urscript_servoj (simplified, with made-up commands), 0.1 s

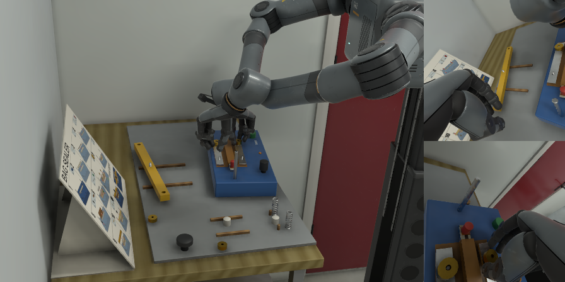R joints 63 36 -90 97 84 -101 -153, 432 -129 91, 0 0 -100, -64 -77 0, 26, tips 17 25 123, 25 68 125, 6 68 124, -13 40 66. L joints 57 77 -84 125 42 -36 48, 520 150 207, -1 0 -100, -82 57 1, 12, tips 16 -33 124, 25 -61 125, 6 -61 124, -13 -40 67. Torso joints 850. Base. Camera 591 1430 840, -4 -90 -44, -100 3 3
right: servoj([1.1059, 0.6288, -1.5727, 1.6943, 1.4706, -1.7596, -2.6789])
right: rq_move(186)
right: set_thumb([0.017, 0.025, 0.123])
right: set_index([0.025, 0.068, 0.125])
right: set_middle([0.006, 0.068, 0.124])
right: set_ring([-0.013, 0.040, 0.066])
left: servoj([0.9979, 1.3496, -1.4696, 2.1775, 0.7331, -0.6218, 0.8411])
left: rq_move(223)
left: set_thumb([0.016, -0.033, 0.124])
left: set_index([0.025, -0.061, 0.125])
left: set_middle([0.006, -0.061, 0.124])
left: set_ring([-0.013, -0.040, 0.067])
set_torso([0.850])
set_base([0.000, 0.000, 0.0000])

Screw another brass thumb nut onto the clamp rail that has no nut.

right: servoj([1.1031, 0.6281, -1.5675, 1.6888, 1.4774, -1.7584, -2.6689])
right: rq_move(207)
right: set_thumb([0.017, 0.030, 0.123])
right: set_index([0.025, 0.063, 0.125])
right: set_middle([0.006, 0.065, 0.124])
left: servoj([0.9983, 1.3487, -1.4696, 2.1773, 0.7329, -0.6229, 0.8415])
left: rq_move(222)
left: set_middle([0.006, -0.061, 0.125])
left: set_ring([-0.013, -0.040, 0.066])
